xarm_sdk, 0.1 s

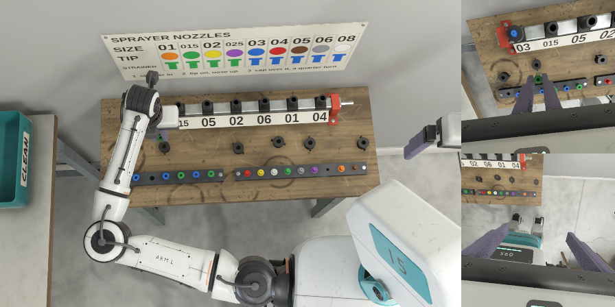R 300 -100 494, 0 0 -100, 0 -100 0, 128. L 405 501 140, -1 0 -100, 11 -99 0, 18. Base. Camera 46 279 1399, 25 2 -97, 6 -100 -1
right.set_servo_cartesian([300.0, -99.9, 494.1, -180.0, 0.0, 0.0])
right.set_gripper_position(850)
left.set_servo_cartesian([404.7, 500.5, 140.3, -179.8, 0.4, 6.2])
left.set_gripper_position(122)
base.move(0.0, 0.0, 0.0)

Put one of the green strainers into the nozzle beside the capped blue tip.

right.set_servo_cartesian([300.0, -99.9, 494.1, -179.9, 0.0, 0.0])
left.set_servo_cartesian([450.7, 484.3, 159.3, -179.8, 0.1, 6.1])
left.set_gripper_position(99)
